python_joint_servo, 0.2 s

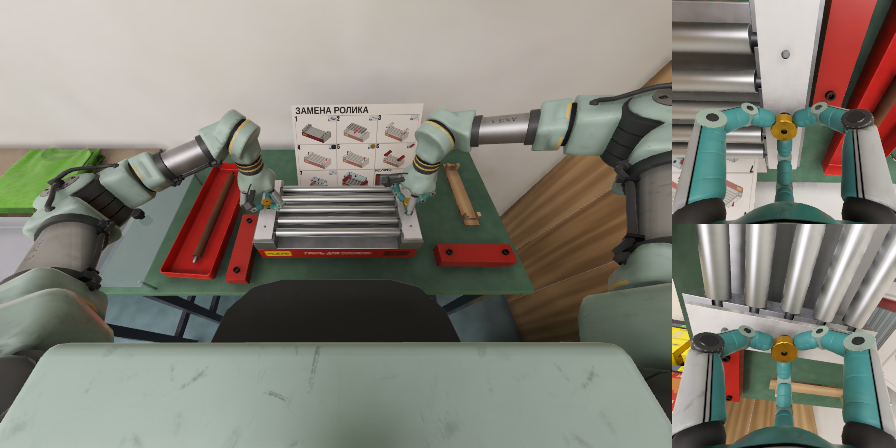R joints 97 38 -117 101 -111 78 -123, 499 -211 134, 0 0 -100, 95 -31 0, 25, tips 0 -22 133, 18 10 133, -16 10 133. L joints 67 39 -73 101 -146 117 141, 497 199 133, 0 -1 -100, -52 85 -1, 24, tips 0 20 133, 16 -10 133, -19 -10 133. Torso joints 438. Base. Head 0 57. Camera 97 0 659, 54 0 -84, 0 -100 0
right.servo_j([1.686, 0.663, -2.046, 1.755, -1.941, 1.364, -2.145])
right.gripper.move(0.025)
right.move_thumb(0.000, -0.022, 0.133)
right.move_index(0.018, 0.010, 0.133)
right.move_middle(-0.016, 0.010, 0.133)
left.servo_j([1.172, 0.677, -1.269, 1.765, -2.553, 2.043, 2.458])
left.gripper.move(0.024)
left.move_thumb(0.000, 0.020, 0.133)
left.move_index(0.016, -0.010, 0.133)
left.move_middle(-0.019, -0.010, 0.133)
torso.move(0.438)
base.move(0.000, 0.000, 0.000)
head.move(-0.001, 0.999)

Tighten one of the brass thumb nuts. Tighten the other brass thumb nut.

right.servo_j([1.639, 0.682, -1.971, 1.760, -1.998, 1.428, -1.501])
right.gripper.move(0.008)
right.move_thumb(0.000, -0.016, 0.129)
right.move_index(0.007, 0.004, 0.126)
right.move_middle(-0.008, 0.005, 0.126)
left.servo_j([1.257, 0.692, -1.398, 1.761, -2.434, 1.924, 1.877])
left.gripper.move(0.007)
left.move_thumb(0.000, 0.014, 0.128)
left.move_index(0.006, -0.004, 0.125)
left.move_middle(-0.007, -0.004, 0.125)
head.move(-0.002, 0.998)
